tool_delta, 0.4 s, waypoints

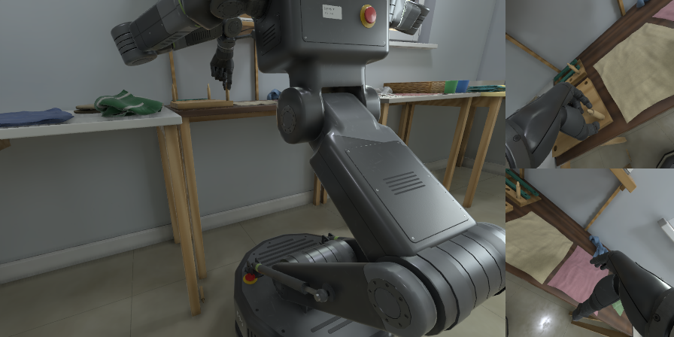R 246 -135 1113, 0 100 0, -42 0 91, 96, tips 15 -12 123, 21 106 124, 4 106 125, -13 107 122, -28 104 102. L -101 -11 989, 0 100 -1, 41 0 -91, 19, tips 15 -24 124, 15 -70 126, 6 -44 75, -10 -40 66, -22 -39 60. Base. Camera 848, -1 32 95, 100 3 0

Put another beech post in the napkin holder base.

R500500500500500500500 L496466459500501499501t500500500i500500500m500501501r500500500l500500500 B500500500
